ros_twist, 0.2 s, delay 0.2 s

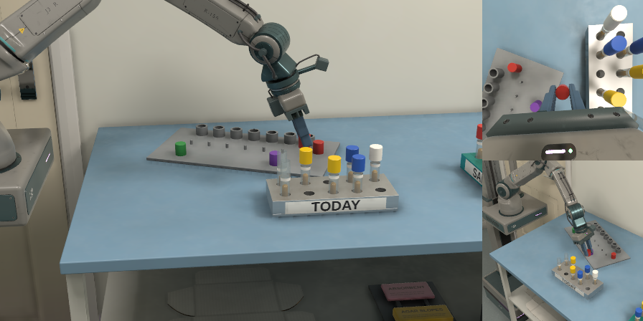R 742 3 948, 34 4 -94, 7 -100 -1, 25. Base. Camera 501 -1449 1492, 7 92 -38, 100 -8 -1

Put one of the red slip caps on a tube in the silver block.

twist: {linear: {x: -0.072, y: -0.175, z: 0.100}, angular: {x: 0.01, y: 0.02, z: -0.07}}
gripper: {position: 0.022}
cmd_vel: {linear: {x: 0.000, y: 0.000}, angular: {z: 0.00}}
